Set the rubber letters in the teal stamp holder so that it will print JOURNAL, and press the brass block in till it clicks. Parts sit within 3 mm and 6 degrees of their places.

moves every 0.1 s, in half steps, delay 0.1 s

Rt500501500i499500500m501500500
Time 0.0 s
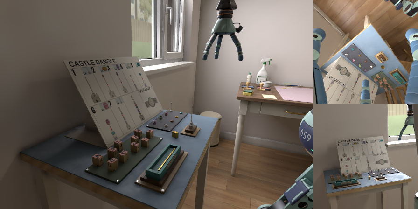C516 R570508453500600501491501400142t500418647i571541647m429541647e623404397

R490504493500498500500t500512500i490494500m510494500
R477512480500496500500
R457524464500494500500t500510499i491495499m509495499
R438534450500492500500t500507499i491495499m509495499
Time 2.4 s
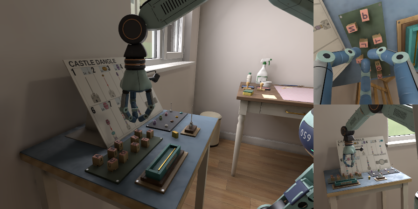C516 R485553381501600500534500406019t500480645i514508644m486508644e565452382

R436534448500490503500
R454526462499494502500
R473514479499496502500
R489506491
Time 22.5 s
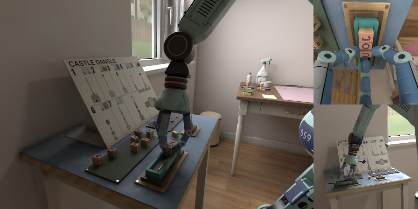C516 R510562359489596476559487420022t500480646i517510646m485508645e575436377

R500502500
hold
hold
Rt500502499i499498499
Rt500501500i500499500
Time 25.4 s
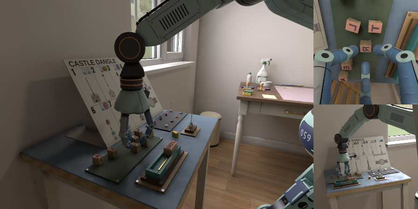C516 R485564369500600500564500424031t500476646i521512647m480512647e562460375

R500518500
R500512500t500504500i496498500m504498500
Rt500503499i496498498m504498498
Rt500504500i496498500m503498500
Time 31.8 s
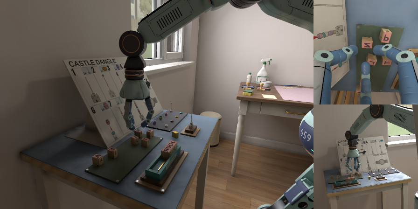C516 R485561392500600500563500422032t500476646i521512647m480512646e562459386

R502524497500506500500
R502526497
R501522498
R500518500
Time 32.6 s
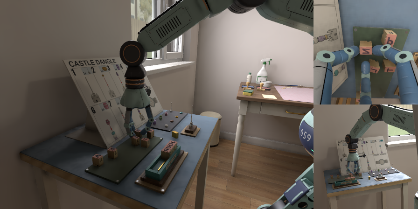C516 R485567392500600500561500421026t500479647i518510647m481511647e561463386

hold
Rm504498499
Rt500503499
hold
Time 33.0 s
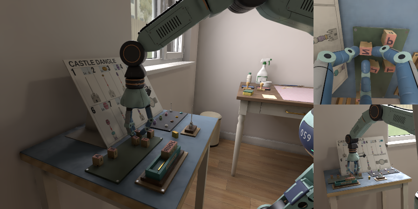C516 R485567392500600500561500421022t500480646i516510646m485509645e561463386

hold
R500486500
R500468500
R500458500i498496499
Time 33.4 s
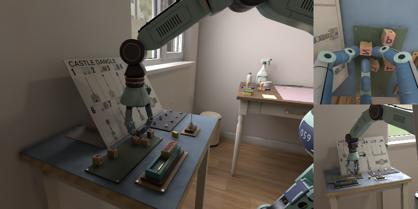C516 R485566392500600500561500421021t500480646i516511646m486508645e561462386

R502458497500502500500
R509462482
R519470459
R531484430500502500500
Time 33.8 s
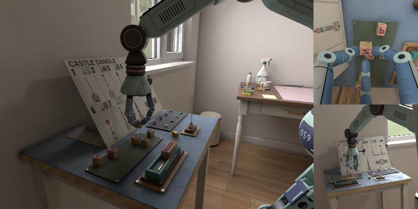C516 R486556389500600500560500420021t500480646i517510647m486508645e564455385

R539494406
R545500399501502498500
R546500397501502498500
R545500399498504499500
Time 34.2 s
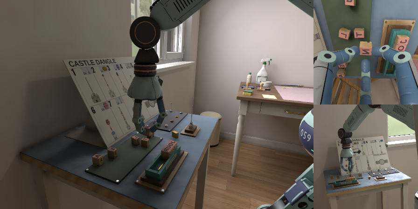C516 R495555369500600501559501419021t500480646i517510647m486508645e568447376

R542500403
R534504423
R525508448500502500500
R514518478
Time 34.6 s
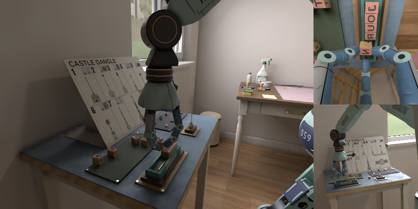C516 R504556350500600500557500418021t500480646i517510647m486508645e572442366

R506526499
R501520506
hold
hold
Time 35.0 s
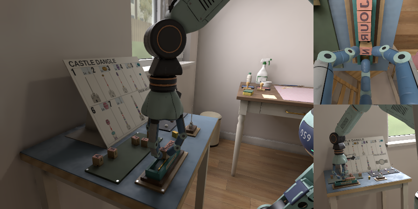C516 R505560349500600500557500418021t500480646i517510647m486508645e572443365

hold
R499500502500498500500
R499504504501494498500
R499508504502492497500
R499512502
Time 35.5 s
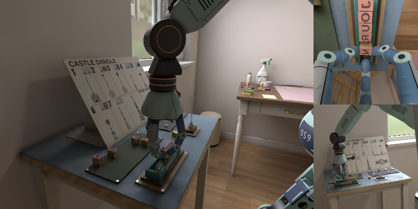C516 R505560349500600501558500419021t500480646i517510647m486508645e571443365

R502512501
R502512501
R502510501
R502506501
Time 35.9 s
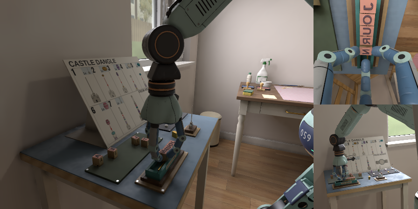C516 R505562350501600501560500420021t500480646i517510647m486508645e570445365

hold
hold
Ri499497499
Rt500501500i500499500
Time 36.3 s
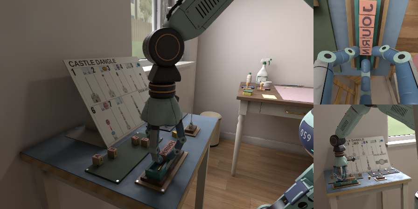C516 R505563350501600501560500420021t500480646i517510647m486508645e570446365

Rt500499500i501501500m499501500
Rt500497500i503502500m497502500
Rt500497500
hold
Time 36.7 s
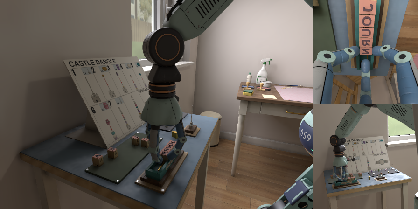C516 R505563350501600501560500420023t500479647i518511647m486508645e570446365

R500498500m496502501
R500490500
R500480500m497502501
R500472500m498501501
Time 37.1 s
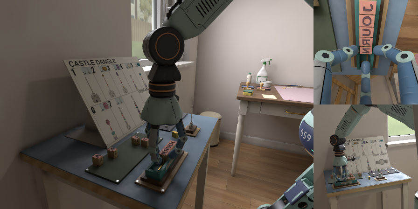C516 R505562350501600501560500420030t500477647i520512647m482511646e570445365

R496470502
R475482503493500502500
R448498505486498505500
R413504511478496509500
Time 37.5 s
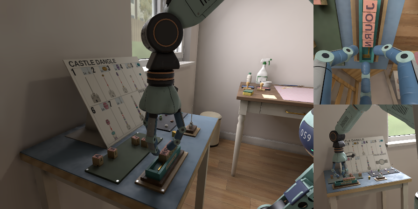C516 R504557350501600501560500420031t500477647i520512647m480512647e571443366

R385502515470494512500
R374500517465494516500
R377500516465494516500
R401510514473496512500
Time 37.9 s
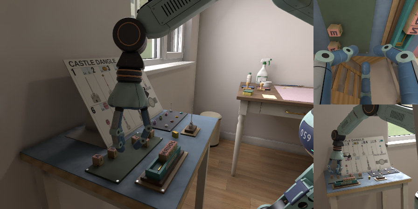C516 R483557352495598483563490423031t500477647i520512647m480512647e562459373

R433522509481498511500
R465518503
hold
R497500500499500502500
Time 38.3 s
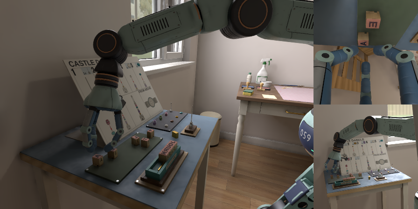C516 R464560354488593466566482427031t500477647i520512647m480512647e556481377

hold
hold
R498512499
R496526499
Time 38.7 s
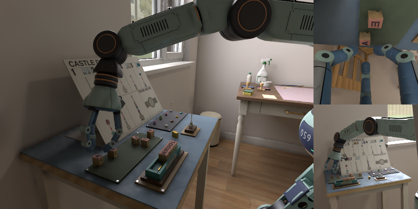C516 R464560354488593465566482427031t500477647i520512647m480512647e556482378

R496528499
R500524500
R500516500
R500512500t500504500i496497500m504498500
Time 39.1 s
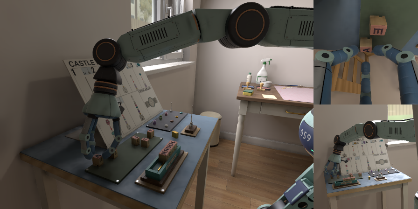C516 R463565354487593465566482427031t500477647i520512647m480512647e556487378

Rt500504499i496497498m505497498
Rt500504500i497498500m503498500
Rt500503499i497498499m503498499
Ri496497499m503499499
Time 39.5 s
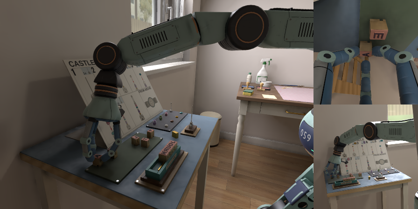C516 R463567354487593465566482427024t500480646i518511646m484509646e556488378

Rt500503499i495496498m503498499
hold
hold
R500484500i497496499
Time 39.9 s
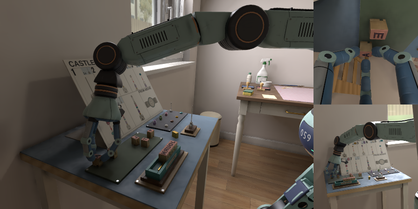C516 R463567354487593465566482427020t500480647i516511646m486508645e556488378

R500468500t500504499
R500460500
R506460499
R524462495498502499500t500502499i498496498m499501500
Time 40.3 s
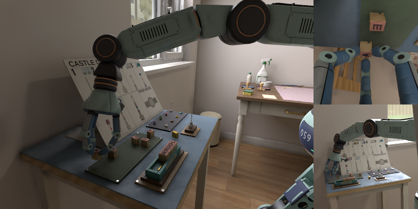C516 R463561354487593465566482427020t500481647i516511647m487507645e556484378

R549470489498504499500i499497498
R575482484500506500500t500501499i500497499m498501501
R596494480500506500500t500502499i499497499m499501500
R613500478501508498500t500503499i497496499m501500500
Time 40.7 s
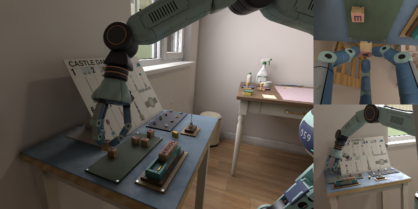C516 R473555352486593465564481426021t500480647i517511646m486508645e561461377

R624502477501508498500i496496498m502499499
R609504480501506498500
R582508485501506496500
R546518493
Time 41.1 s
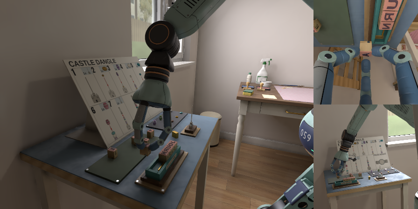C516 R497555347483592466560482422020t500480647i517510646m487508645e573439375

R519526502
R506524505
hold
hold
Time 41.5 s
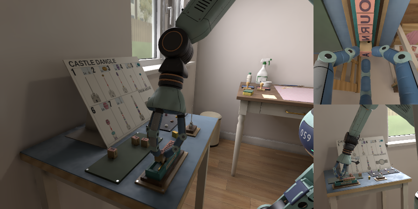C516 R504559347484593466558481421020t500480647i517510646m487508645e574438374

hold
R500502503502500504500
R502502507504500508500
R504502508504498508500
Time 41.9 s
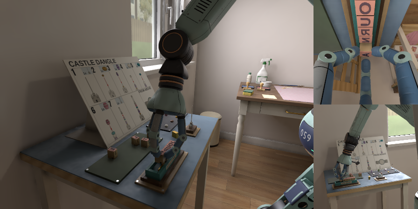C516 R504559347483593467559482421020t500480647i517510646m487508645e574438374

R504508505
R502512501502500501500
R500512500
R502510501
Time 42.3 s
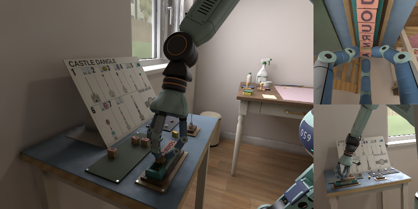C516 R505561348480593469560486421020t500480647i517510646m487508645e574437374

R500508503
hold
Rt500504498i498496499
hold
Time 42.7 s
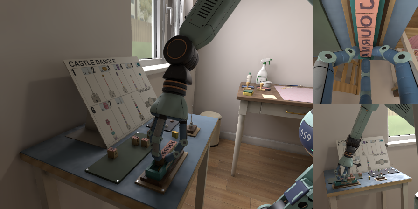C516 R505563348480593469560486421020t500480647i517510646m487508645e573438374

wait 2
Rt500503499
Rt500501499i499498499
Rt500499500i501500500
Rt500498500i502501500m498501500
Rt500497500i503502500m496502500
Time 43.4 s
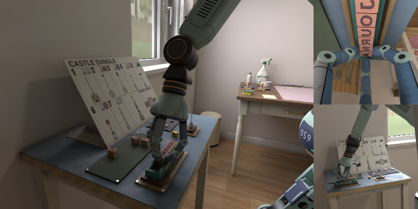C516 R505563348480593469560486421021t500480646i518511647m487508645e573438374

Rm497502500
Ri502501500m497502501
Rt500499500i501500500m496502501
Rm496502501
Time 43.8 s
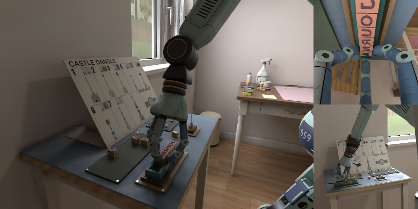C516 R505563348480593469560486421028t500477646i520513647m484510645e574438374

R500492500m497502501
R500482500
R502474501
R503468500
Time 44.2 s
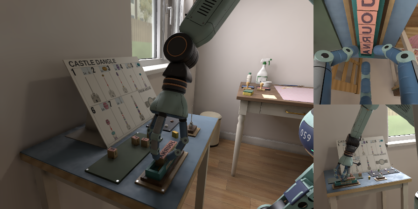C516 R504561349480593469560486421031t500476646i521512647m480512646e574437375

R491474511502502497500
R478494529508506493500
R459506554514512485500
R442508579520518480500
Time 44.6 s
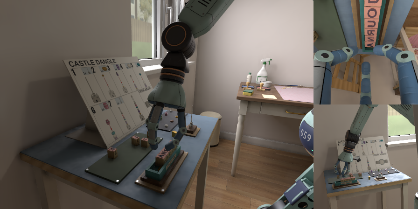C516 R503556352481594472558487419031t500476646i521512647m480512646e575436375

R433508594527520478500
R430506598529522479500
R441510583526520482500
R457520560520514487500
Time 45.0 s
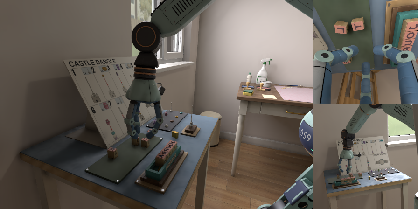C516 R489557371494599491544494410031t500476646i521512647m480512646e566449379

R474518533510508493500
R490510513
R499502502502500501500
hold
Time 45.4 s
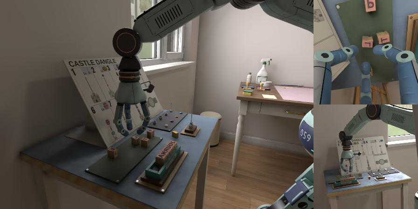C516 R483561380500600500537500407031t500476646i521512647m480512646e561461380

hold
R502508501500502500500
R504520501500506500500
R506526499500506500500
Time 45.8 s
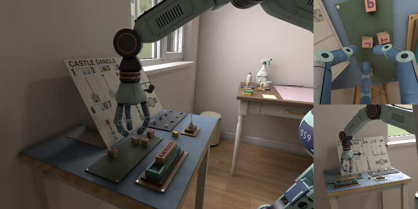C516 R483561380500600500536500407031t500476646i521512647m480512646e561461380

R503524500
R500518500
R498512499i499499500
R500508500t500504501i496497500m503498501
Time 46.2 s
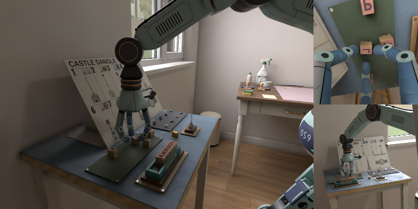C516 R484566380500600500534500406031t500476646i521512647m480512646e561463380

Rt500504500
Rt500501500i498499500m501499500
Rt500503499i495497498m504497498
hold
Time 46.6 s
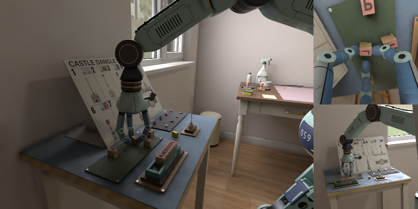C516 R484567380500600500534500406026t500479647i518510647m482511647e560464380

Rt500504498m504498498
hold
Ri497496499
Rt500503499
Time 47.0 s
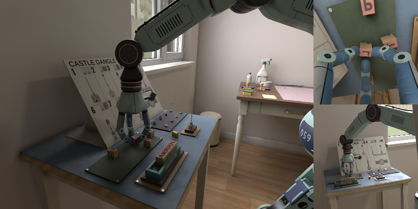C516 R484567380500600500534500406021t500480646i516511646m486508645e560464380

R500490500i497495498
R500476500
R500464500
R500456500
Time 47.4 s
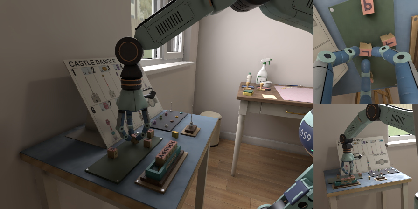C516 R484565380500600500534500406020t500480646i516510646m486508644e561462380

R506458489500498500500
R512466471500494500500
R523478447500490500500
R533490424500486500500
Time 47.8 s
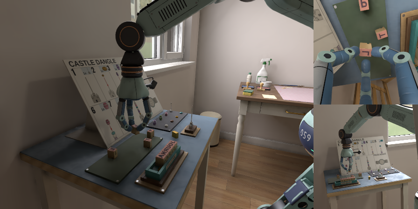C516 R485556378500600500536500407020t500480646i516510646m486508644e563456379

R540498412501484498500
R542500409500482497500
R541500410498482499500
R541500410500484500500
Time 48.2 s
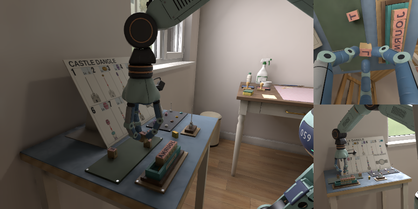C516 R493555359500600501547500412020t500480646i516510646m486508644e567448370

R534502423500486500500
R525506444498490499500
R515514471498494499500i498495498
R508524493
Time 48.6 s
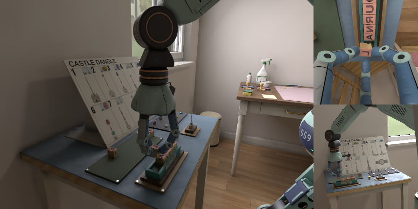C516 R501556343500600500556500417020t500480646i516510646m486508644e571445362

R503522502
R500510503
hold
hold
